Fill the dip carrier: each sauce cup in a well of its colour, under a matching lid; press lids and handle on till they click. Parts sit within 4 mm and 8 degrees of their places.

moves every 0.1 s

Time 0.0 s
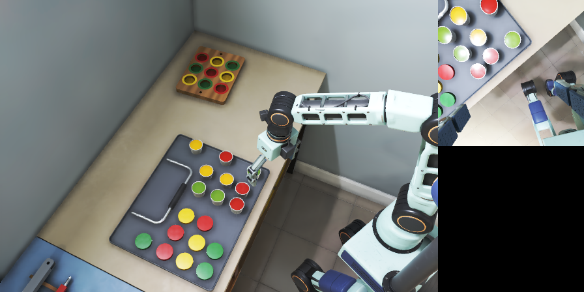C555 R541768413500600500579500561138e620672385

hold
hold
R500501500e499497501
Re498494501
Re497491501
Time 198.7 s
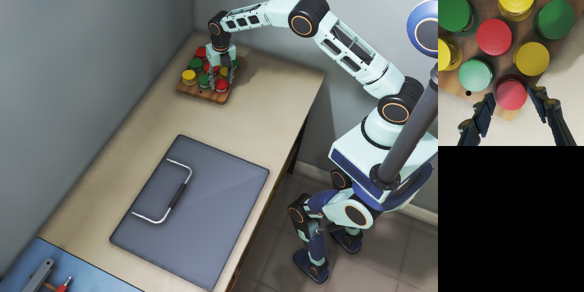C555 R504803536500600500592500540060e564690491

hold
hold
hold
R500495500
R500490500
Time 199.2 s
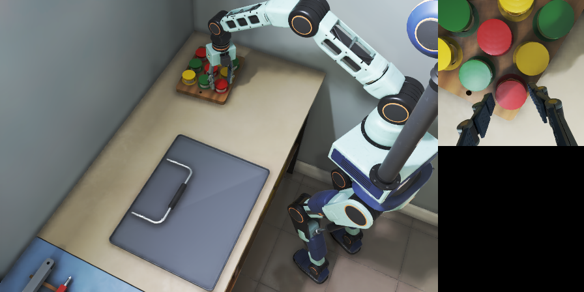C555 R504803536500600500592500540062e564689491

R500491500
R500496500
hold
hold
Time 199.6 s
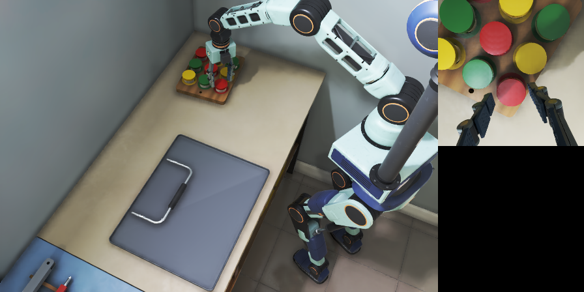C555 R504800536500600500592500540062e565688490

R500500500500500500460
R500500500500500500460
R500500500500500500460
R500500500500500500460
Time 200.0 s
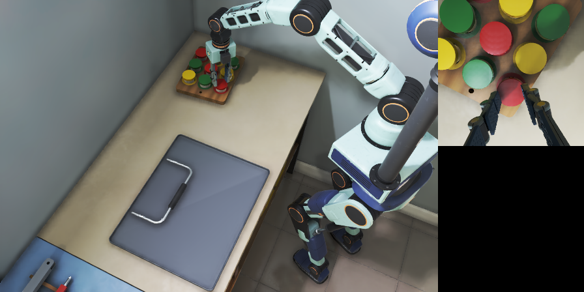C555 R504800536500600500592500540040e565688490

R500500500499500500460
hold
hold
hold
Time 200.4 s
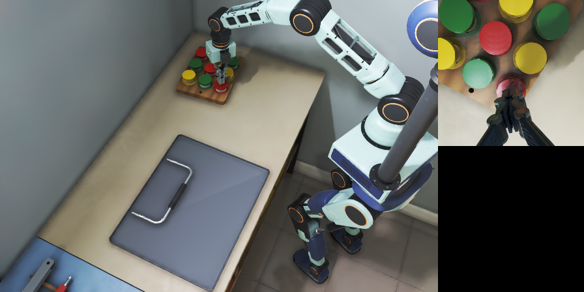C555 R504800536500600499592500540000e565688491

R500501500
R500506500
R501512500
R500515500
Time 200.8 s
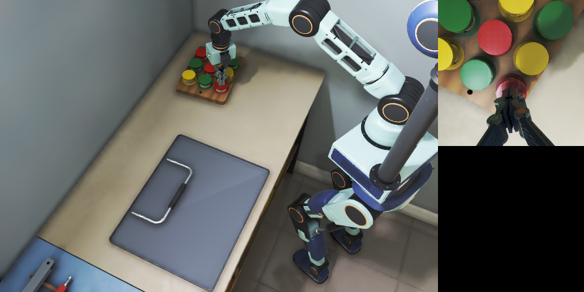C555 R504802536500600500592500540000e565689491

R501516500
R500518500
R500519500
hold
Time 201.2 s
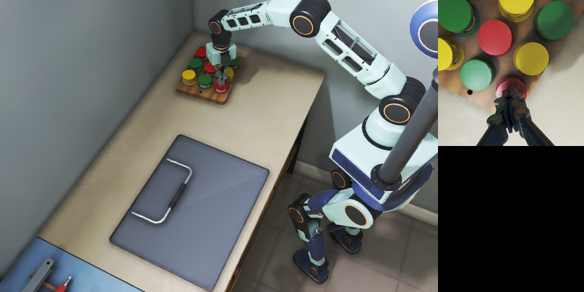C555 R504802536499600500592501540000e564690491

hold
R500508500
R500496497500499499540
R496485483500497500500
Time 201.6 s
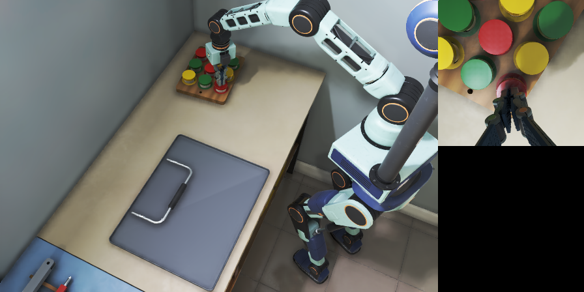C555 R504801535500600500591500541009e565689491

R491477467500494500500
R488482459500489500500
R488494458500484500500
R490500464500482500500
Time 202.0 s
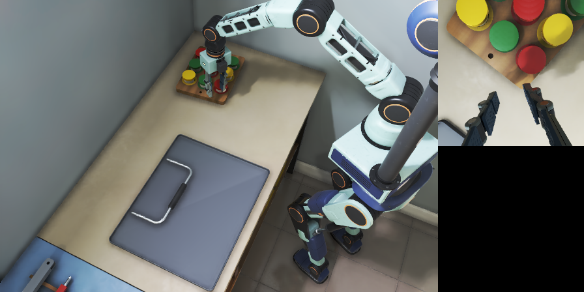C555 R499795518500600500582500558046e565682482

R491500470500482500500
R492500472500481500500
R493500474500481500500
R492500474499481500500
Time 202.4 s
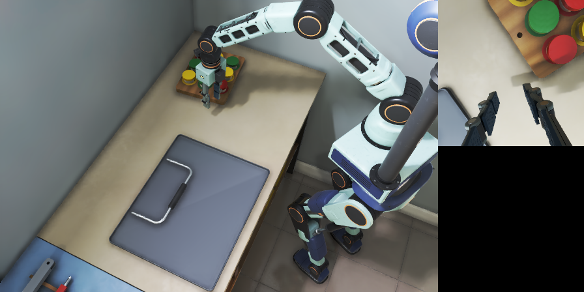C555 R495795506500600500562500579046e564680478

R492500474499482500500
R493500474500482500500
R493500474500482500500
R492500474500482500500
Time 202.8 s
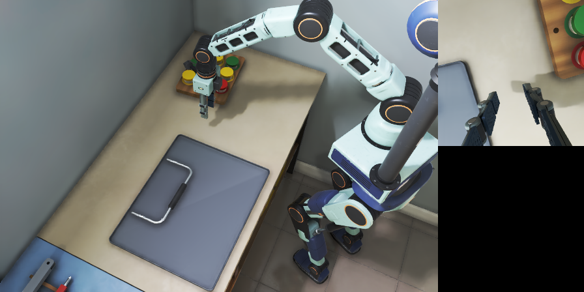C555 R491795494500600500537500593046e563680475

R492501475500482500500
R493500474500481500500
R493500474500481500500
R493500474500482500500
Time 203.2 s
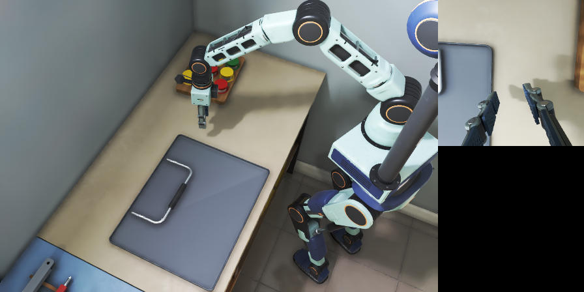C555 R488795485500600500513500599046e562680471

R493501473499482500500
R493500474499482500500
R492500474500481500500
R492500474500481500500
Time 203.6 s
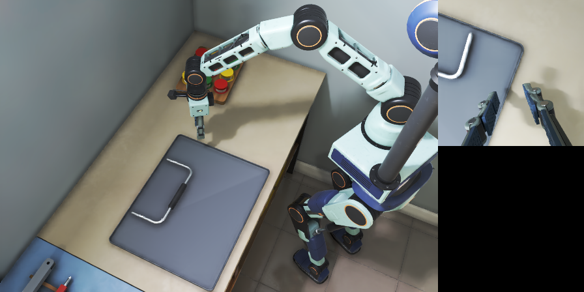C555 R484795472500600500481500598046e560681468

R493500473500482500500
R493500475500482500500
R492500474500482500500
R492500474500482500500
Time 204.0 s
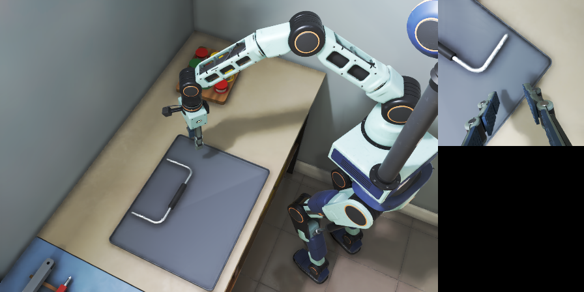C555 R481795460500600500454500589046e558683465

R493500474500481500500
R493501474500481500500
R493502473499482500500
R493502474499482500500
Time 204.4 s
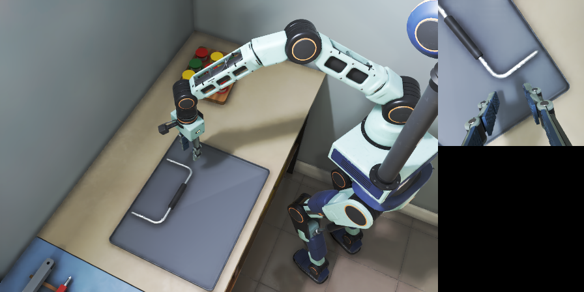C555 R478795449500600500431500572046e555687461

R492502473500482500500
R491504469500482500500
R490506463500482500500
R489509459500486501500
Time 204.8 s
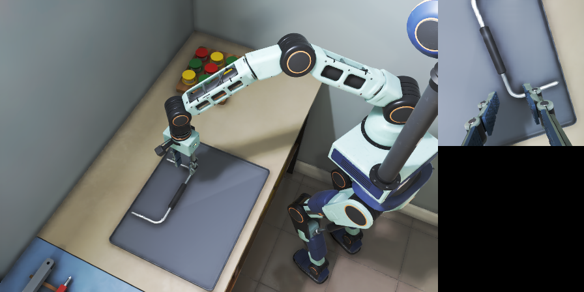C555 R473797434501600500414500551046e551693455

R488510457500490501500
R490509464500494500500
R493507476
R497503490
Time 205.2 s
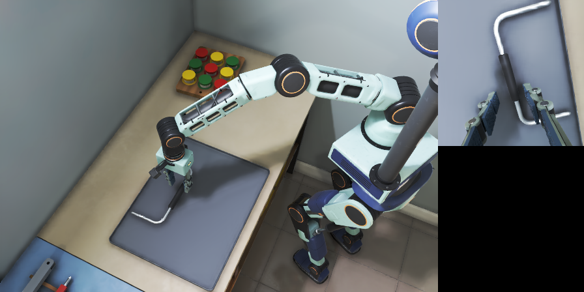C555 R469801421501600500410500544046e548702445

hold
R500500500
hold
R500501500
R499507501
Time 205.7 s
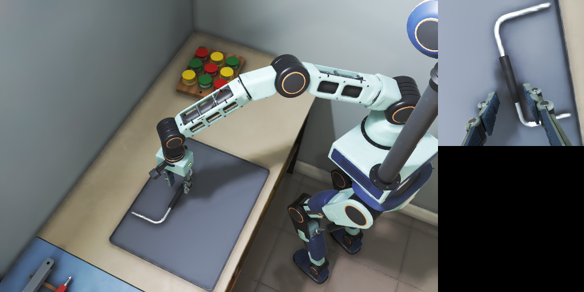C555 R469801420500600500410500545046e548702445

R499514502
R499520502500499500500
R500522502
R500519501
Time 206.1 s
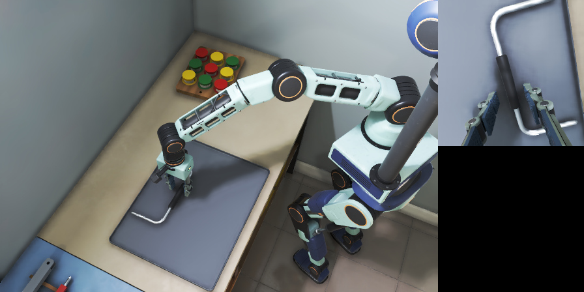C555 R469808421500600500410500544046e546707445

R500512500
R500506499
hold
R499500500
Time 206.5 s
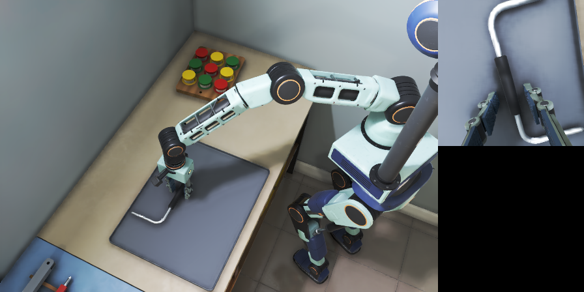C555 R469812421500600500410500544046e546709445

R500500501500500500464
hold
R500500500
hold
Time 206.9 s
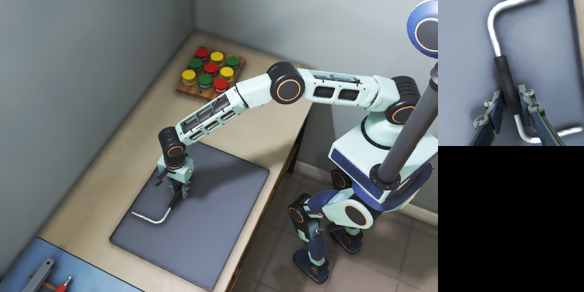C555 R469812421500600500410500544021e546709445

hold
hold
hold
hold
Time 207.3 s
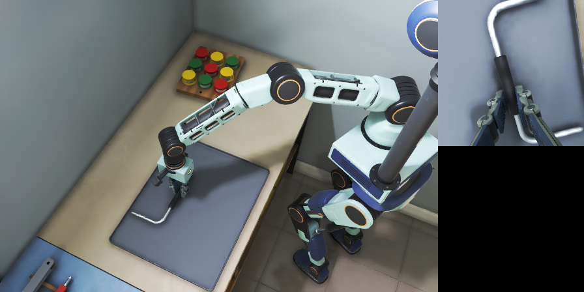C555 R469812421500600500410500544019e545709445

R501489504
R501477509500501501500
R502464513502504504500
R503458515504508506500
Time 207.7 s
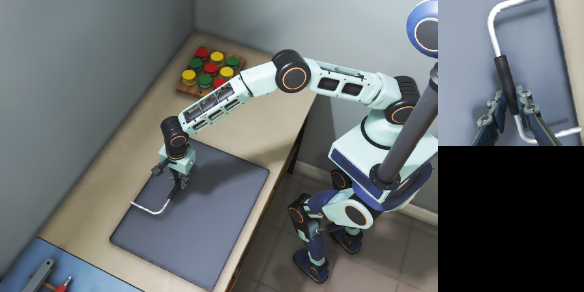C555 R469804424497600501411497546019e548700447

R503459516503512508500
R502465515501515509500
R502472514500515509500
R502476513499515509500
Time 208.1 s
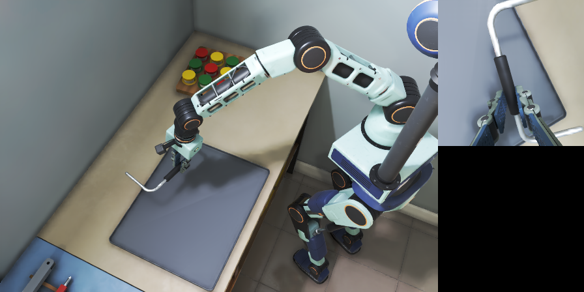C555 R471787432483598506426483565019e557682449

R502479515497515510500
R502481516496515510500
R503484517496515510500
R503486518496515510500
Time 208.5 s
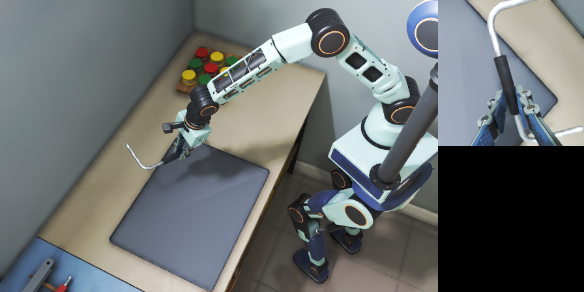C555 R472779439469595506447477582019e566670450

R503487519495515509500
R503489520494515508500
R503491521493515508500
R504493521493515509500
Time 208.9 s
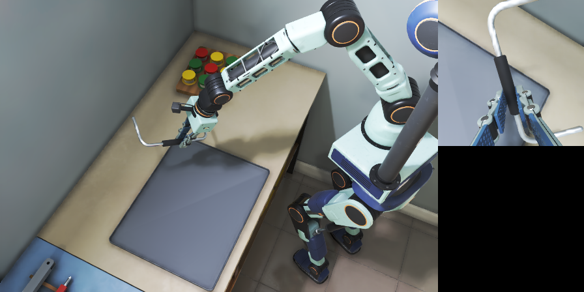C555 R474775448458591506470480593019e574663451

R504494521493515509500
R504496520493515508500
R504498521492514507500
R504498522492514507500
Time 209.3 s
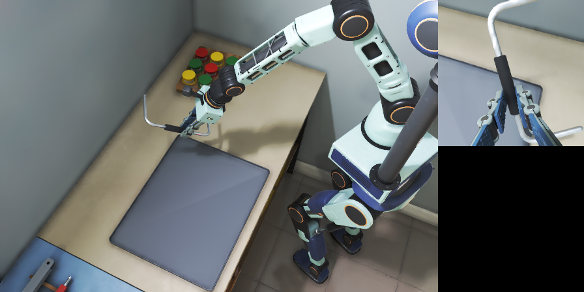C555 R476773457448585506494490599019e579659452

R504499522492515508500
R504499521491515508500
R504500521491514507500
R504500523491514507500
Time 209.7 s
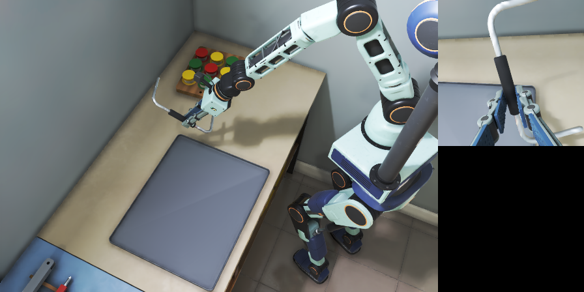C555 R477773465441580507514502599019e582657454

R504499521491514508500
R504499521490514508500
R504499522490514508500
R504500521490513508500
